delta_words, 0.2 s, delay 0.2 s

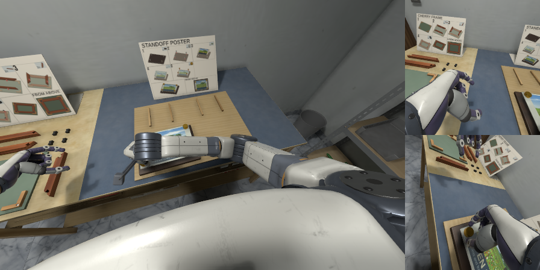R -245 515 215, -1 100 0, -87 0 50, 16, tips 10 24 124, 21 66 126, 7 44 69, -10 42 62, -22 41 56. L -485 434 190, 48 77 42, 66 0 -75, 38, tips 11 -9 124, 21 -88 125, 5 -36 72, -9 -34 63, -20 -35 59. Base. Head -15 56. Camera 584, 0 83 56, 100 0 0

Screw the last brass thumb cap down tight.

R right 0 close 16t496514499i506486498m500500500r500500500l500500499 L right 0 close 1t500500500i500501500m500500500r500501501l501500500 B500500500
